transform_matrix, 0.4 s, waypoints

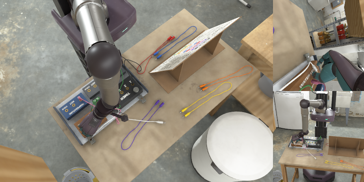R 308 -282 54, -42 -25 -87, 44 -90 5, 13, tips 18 26 125, 15 65 125, 7 43 74, -10 40 66, -22 39 60. Base. Camera 696 -234 1149, -33 21 -92, 63 77 -5
matrix: 0.794 0.437 -0.423 0.308 0.360 -0.898 -0.254 -0.282 -0.491 0.049 -0.870 0.054; gripper: 0.013; thumb: 0.018 0.026 0.125; index: 0.015 0.065 0.125; middle: 0.007 0.043 0.074; ring: -0.010 0.040 0.066; little: -0.022 0.039 0.060
base: 0.000 0.000 0.000

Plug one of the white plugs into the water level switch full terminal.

matrix: 0.794 0.439 -0.420 0.308 0.362 -0.897 -0.254 -0.282 -0.488 0.050 -0.871 0.043; gripper: 0.011; thumb: 0.015 0.029 0.125; middle: 0.007 0.043 0.073; ring: -0.010 0.040 0.065; little: -0.021 0.039 0.060
